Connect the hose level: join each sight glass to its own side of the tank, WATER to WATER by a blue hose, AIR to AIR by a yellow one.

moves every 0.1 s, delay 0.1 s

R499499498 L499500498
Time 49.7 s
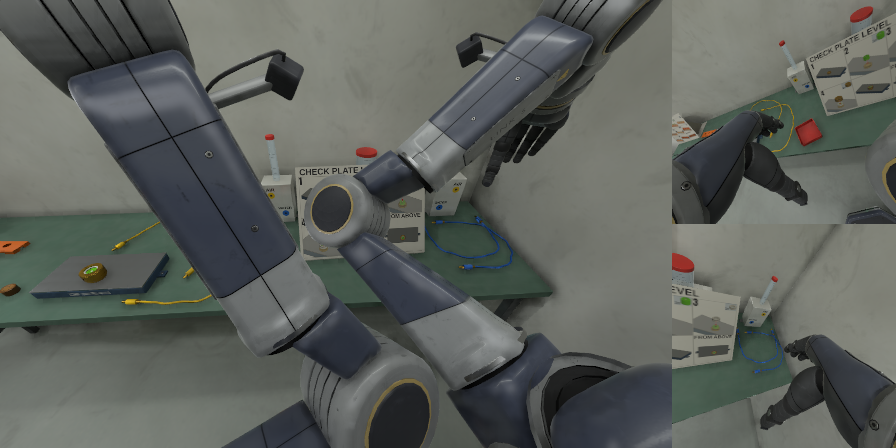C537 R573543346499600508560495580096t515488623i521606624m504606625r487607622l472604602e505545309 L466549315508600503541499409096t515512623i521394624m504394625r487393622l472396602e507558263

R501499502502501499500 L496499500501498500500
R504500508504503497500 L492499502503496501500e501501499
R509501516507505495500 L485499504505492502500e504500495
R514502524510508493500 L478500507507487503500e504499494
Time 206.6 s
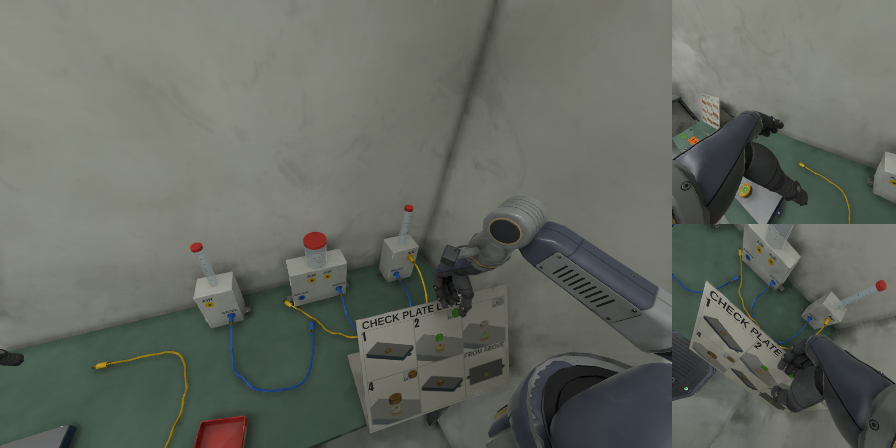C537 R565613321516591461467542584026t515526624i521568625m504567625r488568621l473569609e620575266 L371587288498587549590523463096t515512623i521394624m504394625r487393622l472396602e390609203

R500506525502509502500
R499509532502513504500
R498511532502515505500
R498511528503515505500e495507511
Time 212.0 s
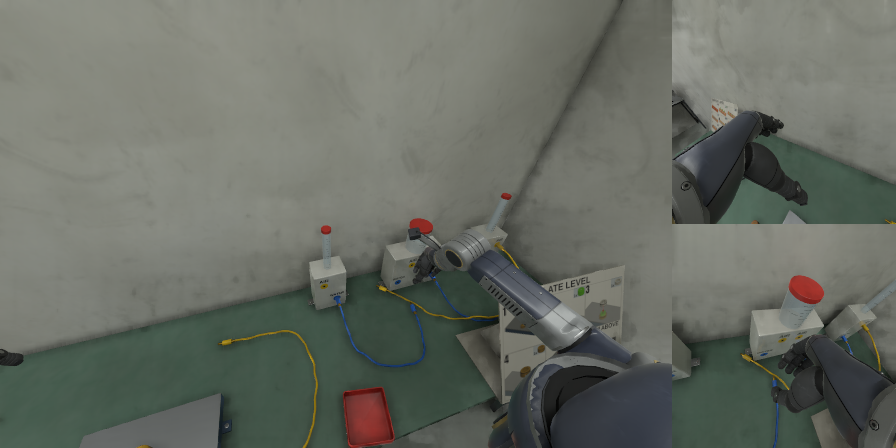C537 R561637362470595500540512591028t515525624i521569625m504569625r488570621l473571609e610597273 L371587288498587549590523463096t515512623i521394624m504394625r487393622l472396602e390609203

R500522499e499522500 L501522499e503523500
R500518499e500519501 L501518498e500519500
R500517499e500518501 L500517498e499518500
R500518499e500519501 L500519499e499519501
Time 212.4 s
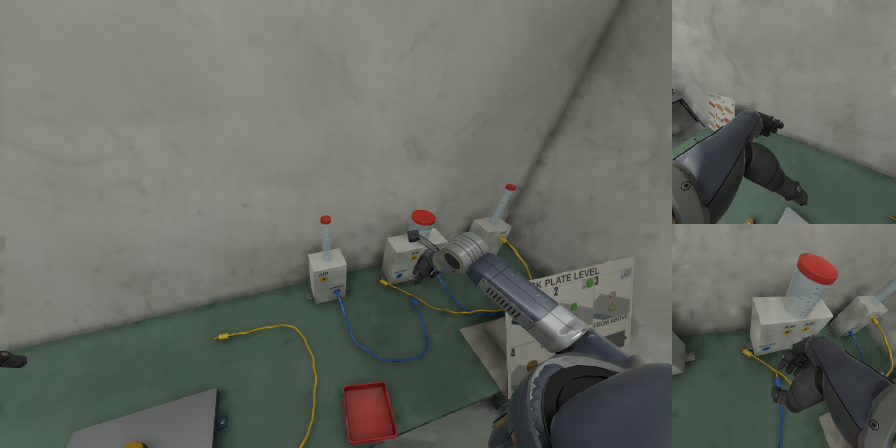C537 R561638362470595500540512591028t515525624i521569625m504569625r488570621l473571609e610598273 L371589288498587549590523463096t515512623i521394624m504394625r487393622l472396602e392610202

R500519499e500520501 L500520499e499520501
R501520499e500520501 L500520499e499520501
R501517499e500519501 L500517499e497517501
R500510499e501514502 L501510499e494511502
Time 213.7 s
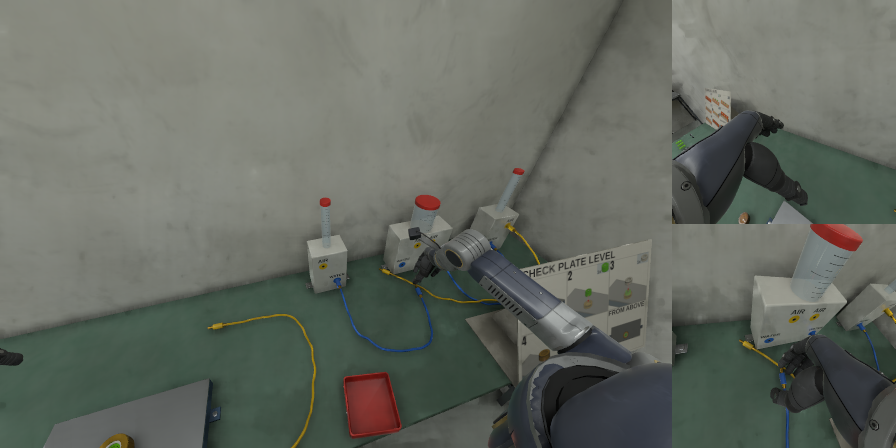C537 R561636362470595500540512591033t515521625i521575627m504564623r488568620l473571609e610597273 L371587288498587549590523463096t515512623i521394624m504394625r487393622l472396602e390609203

Rt500471497i495527496m502482461r502475456l506469467
Rt500480497m501496473r501489460l504480459 L500500499
Rm500499488r501497478l501494471
Rm500500495l500501485
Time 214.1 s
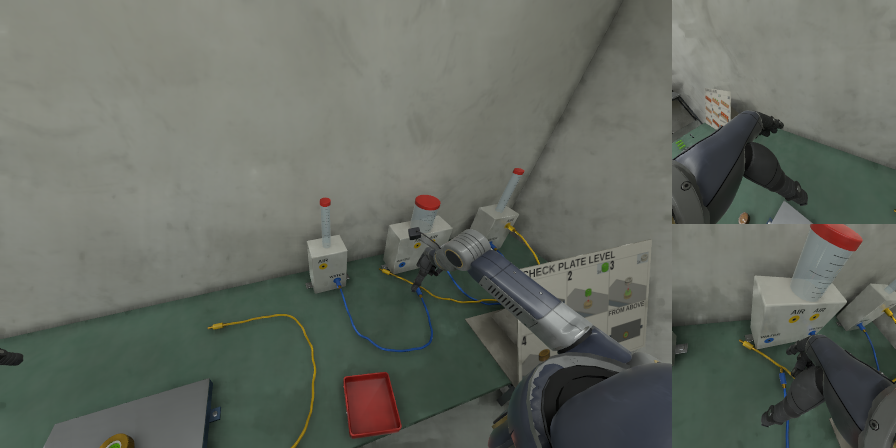C537 R561636362470595500540512591070t515489623i515605624m506544579r490540572l479538569e610597273 L371587288498587549590523463096t515512623i521394624m504394625r487393622l472396602e390609203

Rm500500496r500500498
Rr500500498l500501497
R500500500t500509502i500489502r500501497
R500501502501501500500t501516501i500482498
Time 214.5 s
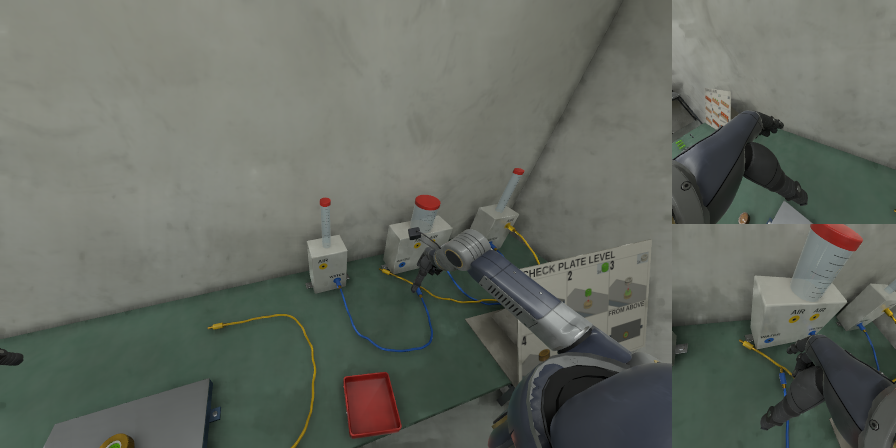C537 R561636362470595500540512591071t515488623i515605624m506544575r490539568l479539560e610597273 L371587288498587549590523463096t515512623i521394624m504394625r487393622l472396602e390609203

R500502505502503500500t501515500i500484496
R501505511503507500500t500510495i500487486
R501508517505511501500t500509489i501488485
R501511519506512500500t500510484i501490489
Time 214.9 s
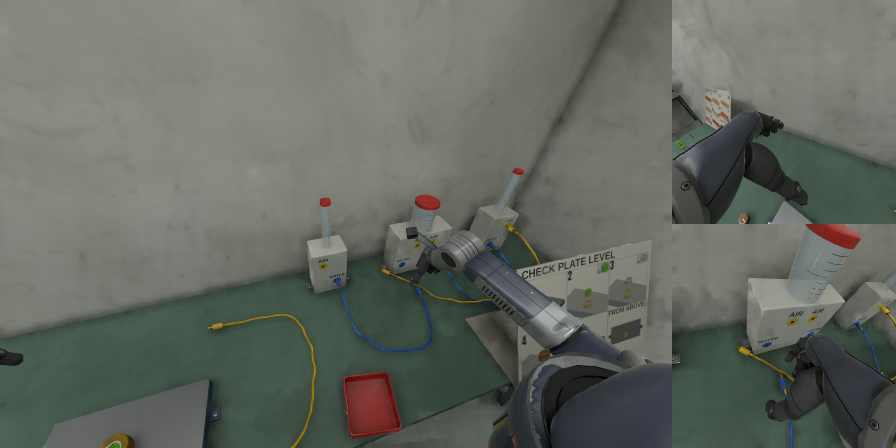C537 R561638367470595506547509588041t515507622i515581615m506544575r490540567l479539560e609599275 L371587288498587549590523463096t515512623i521394624m504394625r487393622l472396602e390609203

R501516519506513499500t501510487i502490496
R500525516506512500500t501512493i501495500e486515507
R500531511505509500500t500508498i500498500e487516502
R501527506503506499500t500505498i501493498m500500498r500500498l500500499e489514500
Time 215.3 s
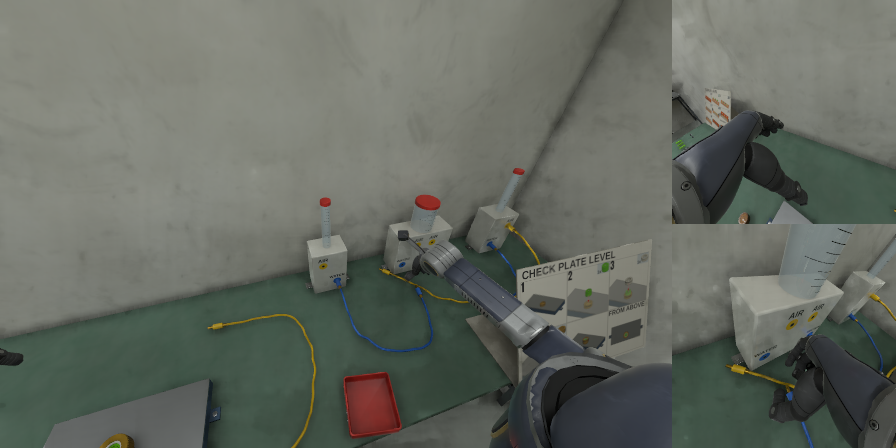C537 R562648375473594519562502578021t517521607i517571608m506544575r490540567l479539560e603605278 L371587288498587549590523463096t515512623i521394624m504394625r487393622l472396602e390609203

R500518501t500500499i500498500m500500499r500500499l500499500e493509499
R500508499t501500500m500500501
Rt500501500i500499500m500500501l501500500
Rt501509498i502491496m500500498r500501498l501501498
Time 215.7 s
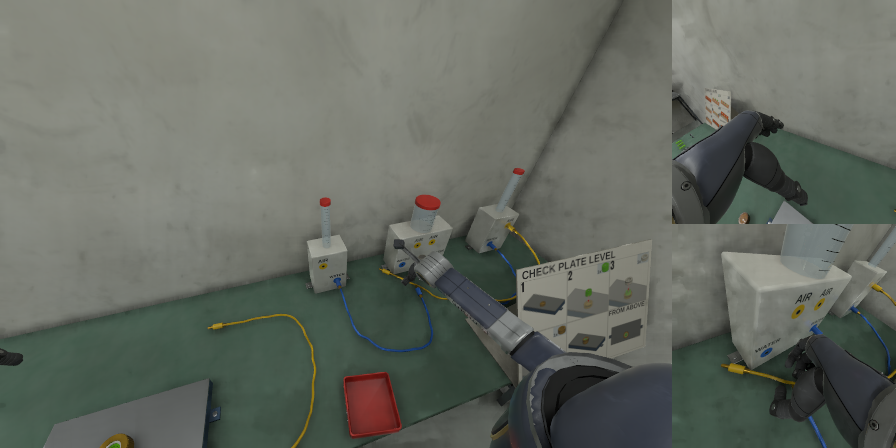C537 R562654377474594522565500576018t517523606i517568608m506544574r490540566l478539559e600609278 L371587288498587549590523463096t515512623i521394624m504394625r487393622l472396602e390609203

Rt500501500i500501500m501500500r500500501l501500500
R500501500m500500501r500500501l500500501
R500506502
R499511505
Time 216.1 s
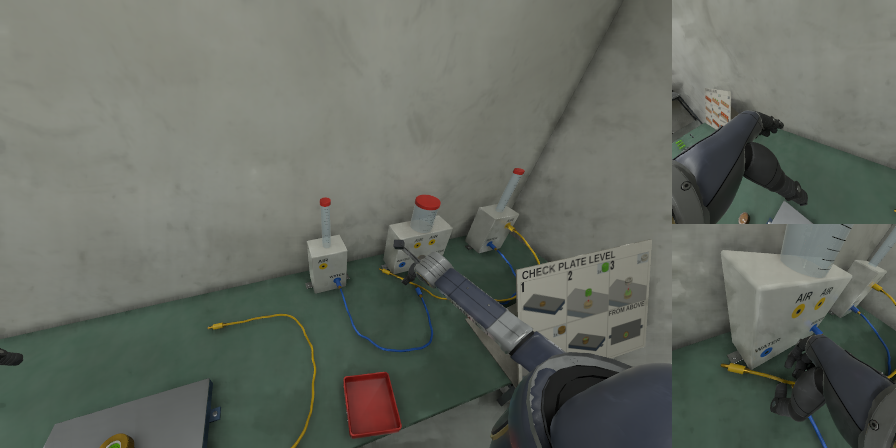C537 R562655377474594522565500576014t517526606i518567607m507543574r490540566l479539559e600609278 L371587288498587549590523463096t515512623i521394624m504394625r487393622l472396602e390609203

R498516506501499500500
R499519506
R500518504500499500500
R500514502t500505500i500495500e497501503
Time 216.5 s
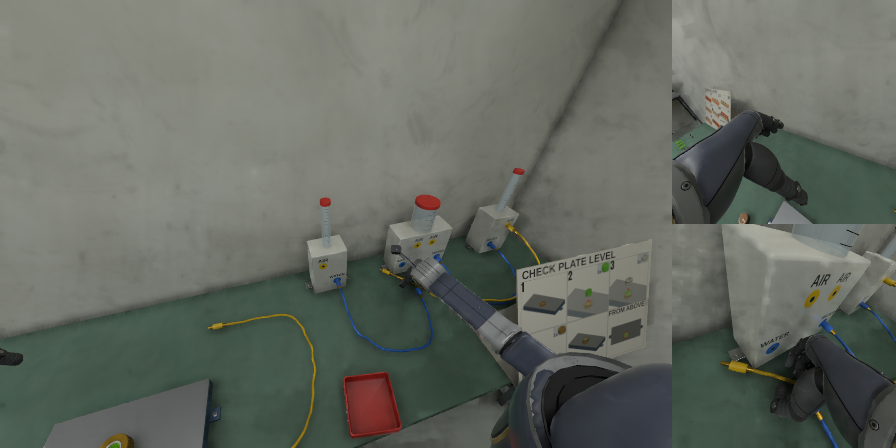C537 R561663380474594522564500577016t517525606i517569607m506544574r490540566l479539560e597611279 L371587288498587549590523463096t515512623i521394624m504394625r487393622l472396602e390609203

R500509500
R501505499i501495500
R500502499i501495500
Ri500495500
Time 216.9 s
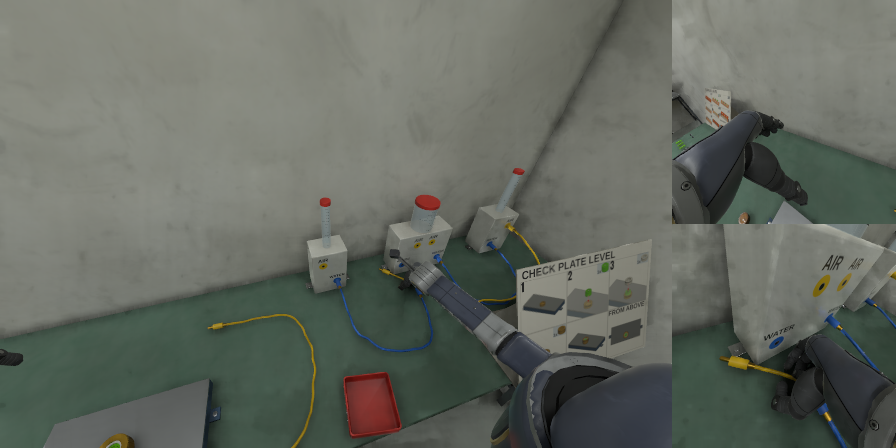C537 R561666380474594522564500577009t517529606i518564608m506543574r490540566l479539560e596612280 L371587288498587549590523463096t515512623i521394624m504394625r487393622l472396602e390609203

Rt500502500i500495500
Rt500503500i500495500
Rt500504500i500495500
Rt500504500i500495500
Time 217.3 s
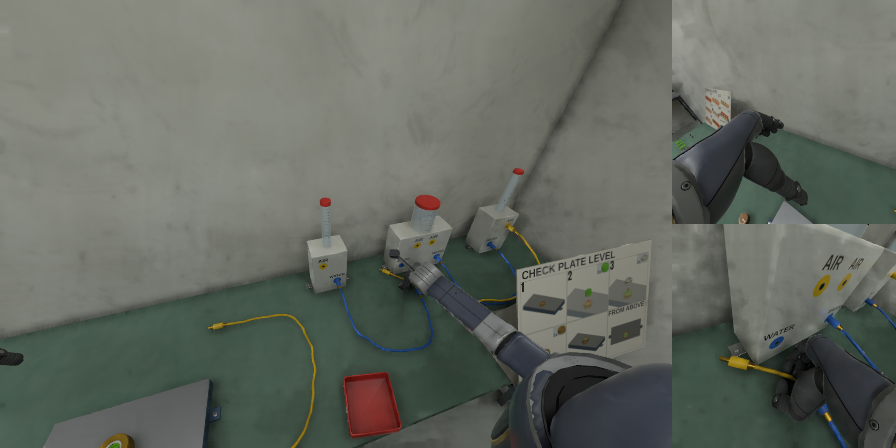C537 R561666380474594522564500577004t517532606i518558608m506543574r490540566l479539560e596612280 L371587288498587549590523463096t515512623i521394624m504394625r487393622l472396602e390609203

Rt500504500i500495500
Rt500503501i501495500
Rt500503501i501495500
Rt500504500i501495499
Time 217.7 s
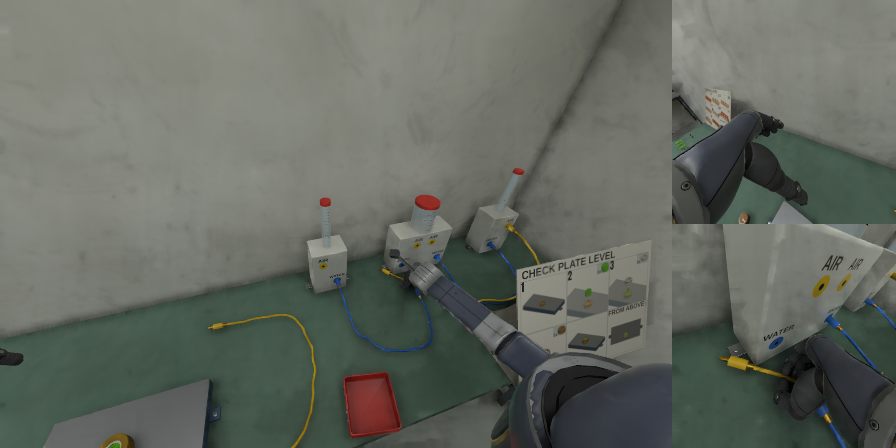C537 R561666380474594522564500577000t518535606i519554608m506543574r490540566l479539560e596612280 L371587288498587549590523463096t515512623i521394624m504394625r487393622l472396602e390609203

Rt500504500i500497499
R500502499t500505497i501494496m500500499r500500499l500500499
Rt502514492i503486490m500500497r500500497l500500498
R500501499t503521486i505480484l501500497
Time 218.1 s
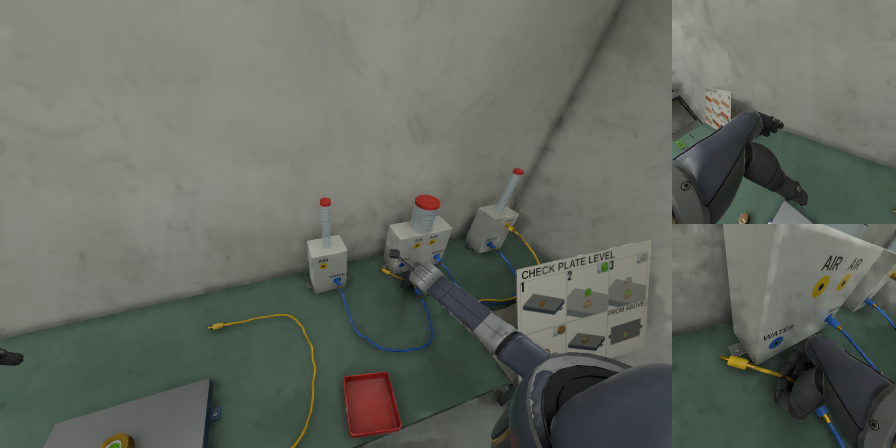C537 R561666380474594522564500577000t518536607i519553609m506543574r490540566l479539559e596612280 L371587288498587549590523463096t515512623i521394624m504394625r487393622l472396602e390609203

R500496498t503522485i505479483m500500497r500500497
R499491496m500500497r500500497l501501497
R499484493500499500500t502520487i504482486m500500497r500500497
R499481489500497500500t501515491i503485490m500500497r500500497l500500498
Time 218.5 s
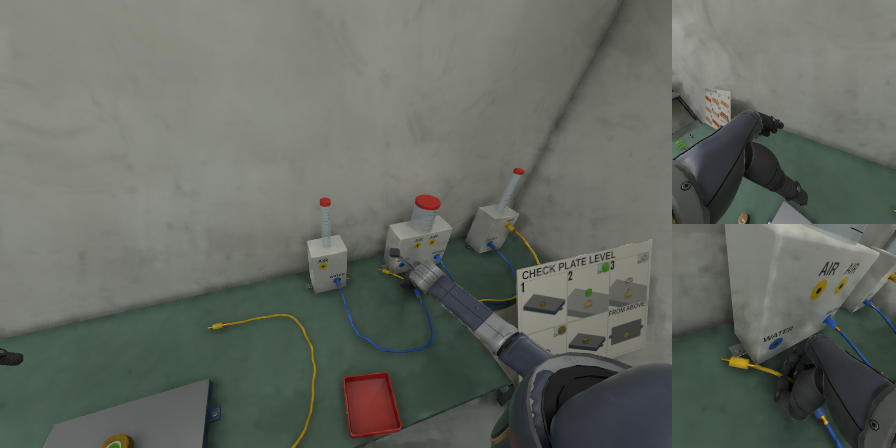C537 R561664379474594522564500577000t518537606i519552608m506544569r490540561l479540555e597612279 L371587288498587549590523463096t515512623i521394624m504394625r487393622l472396602e390609203

R498484485500493500500t501511494i502489493m500500497r500500497l500500498e512493490
R496490481500489500500m500500497l500500498e514493485
R495496477500486500500t501511494m500500497r500501497l500501498e514494480
R495500475500484501500m500500497l500501498
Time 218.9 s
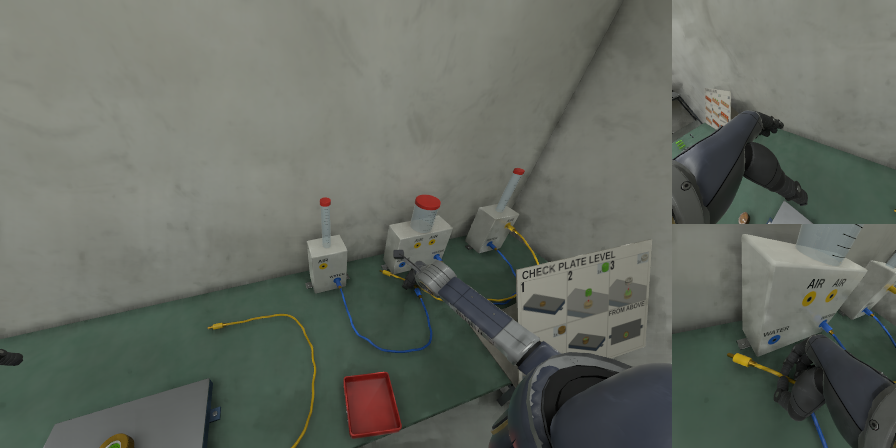C537 R559658372472594518553500585000t518536606i520552608m506544566r490540558l479540553e602610274 L371587288498587549590523463096t515512623i521394624m504394625r487393622l472396602e390609203

R496503475500483501500m500501498
R496506478500485500500r499502499l500501499
R498511486500491500500m500501499
R499513493500496500500
